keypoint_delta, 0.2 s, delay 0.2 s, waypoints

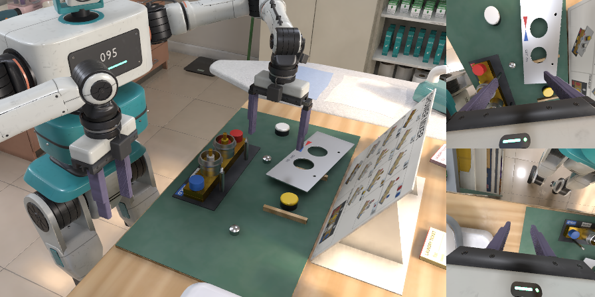R -209 589 658, 0 100 0, 44 0 90, 56. L 139 646 976, -3 100 -3, 85 1 -53, 128. Base. Camera 762, 0 57 82, 100 0 0

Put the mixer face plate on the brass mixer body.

R501500500 L585543523503500500503502501 B500500500
